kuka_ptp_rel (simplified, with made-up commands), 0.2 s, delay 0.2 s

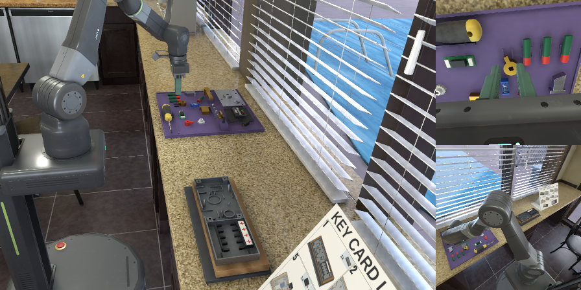R joints -43 39 87 0 54 43, 468 287 947, 0 0 -100, 1 100 0, 24. Torso joints 481. Base. Camera 261 -1140 1544, 23 83 -51, 97 -24 5

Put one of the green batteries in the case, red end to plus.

PTP_REL {A1 -0.92, A2 1.29, A3 -0.92, A4 0.23, A5 -0.25, A6 0.80}
